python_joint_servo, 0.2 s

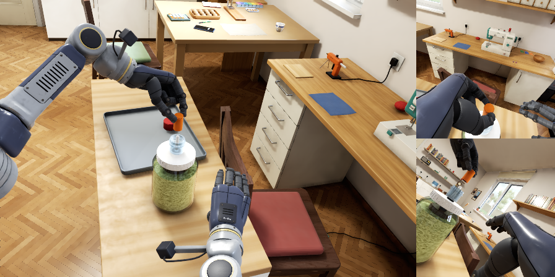R joints 44 44 -53 73 110 -57 -73, 600 -107 1023, 35 65 -68, 32 60 73, 96, tips 15 -12 123, 21 106 124, 4 106 125, -13 107 122, -28 104 102. L joints -68 83 71 112 -45 -77 4, 542 49 1157, 34 -62 -71, -88 -48 0, 7, tips 15 -31 124, 15 -62 125, 7 -45 63, -10 -42 56, -22 -42 51. Torso joints 613. Base. Camera 326 -532 1581, 36 70 -62, 92 -37 12
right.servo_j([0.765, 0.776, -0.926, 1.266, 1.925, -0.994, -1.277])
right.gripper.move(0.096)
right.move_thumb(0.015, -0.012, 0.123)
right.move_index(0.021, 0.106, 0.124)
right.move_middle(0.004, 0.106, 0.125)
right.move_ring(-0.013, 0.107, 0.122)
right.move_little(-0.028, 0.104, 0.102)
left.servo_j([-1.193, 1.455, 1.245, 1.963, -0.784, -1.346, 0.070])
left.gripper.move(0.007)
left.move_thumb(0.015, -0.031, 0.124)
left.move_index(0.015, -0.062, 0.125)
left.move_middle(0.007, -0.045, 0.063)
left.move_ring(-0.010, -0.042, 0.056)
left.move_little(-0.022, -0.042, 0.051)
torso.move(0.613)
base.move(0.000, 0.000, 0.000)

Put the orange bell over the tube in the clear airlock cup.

right.servo_j([0.766, 0.777, -0.927, 1.268, 1.924, -0.993, -1.275])
left.servo_j([-1.202, 1.428, 1.268, 1.960, -0.757, -1.323, 0.073])
left.gripper.move(0.000)
left.move_thumb(0.016, -0.042, 0.121)
left.move_index(0.017, -0.052, 0.122)
left.move_middle(0.007, -0.044, 0.063)
left.move_ring(-0.011, -0.042, 0.057)
